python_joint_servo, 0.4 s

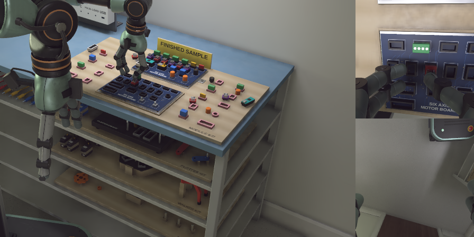R joints -24 88 132 72 -74 -46, 328 -370 1069, 0 0 -100, 0 100 0, 126, tips 0 -75 146, 12 74 147, -12 74 147. L joints -15 15 103 12 -94 159, 309 322 845, -11 5 -99, 91 -41 -12, 21, tips 0 20 146, 12 -18 146, -12 -19 146. Torso joints 877. Base. Camera 586 -1018 1584, -7 83 -55, 99 13 6
right.servo_j([-0.426, 1.528, 2.304, 1.248, -1.285, -0.800])
right.gripper.move(0.126)
right.move_thumb(0.000, -0.075, 0.146)
right.move_index(0.012, 0.074, 0.147)
right.move_middle(-0.012, 0.074, 0.147)
left.servo_j([-0.260, 0.268, 1.797, 0.217, -1.641, 2.778])
left.gripper.move(0.021)
left.move_thumb(0.000, 0.020, 0.146)
left.move_index(0.012, -0.018, 0.146)
left.move_middle(-0.012, -0.019, 0.146)
torso.move(0.877)
base.move(0.000, 0.000, 0.000)

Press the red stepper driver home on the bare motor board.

right.servo_j([-0.364, 1.400, 2.304, 1.202, -1.414, -0.839])
left.servo_j([-0.242, 0.250, 1.728, 0.199, -1.593, 2.759])
left.move_thumb(0.000, 0.019, 0.146)
left.move_index(0.012, -0.017, 0.146)
left.move_middle(-0.012, -0.019, 0.147)
